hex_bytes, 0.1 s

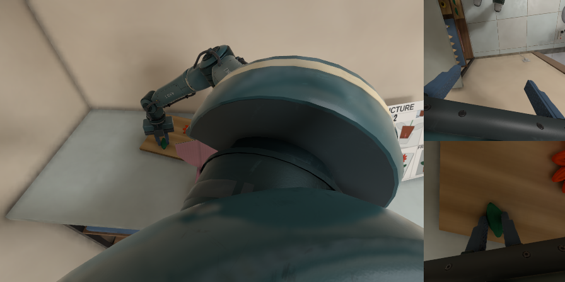R -209 598 534, -1 100 0, 98 1 20, 24. L -390 144 -88, 0 100 0, -41 0 -91, 110. Base. Head -66 48. Camera 626, 0 74 67, 100 0 0

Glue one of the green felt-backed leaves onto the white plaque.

8007FF79A800800800D5D800800800800800800000800800800800800
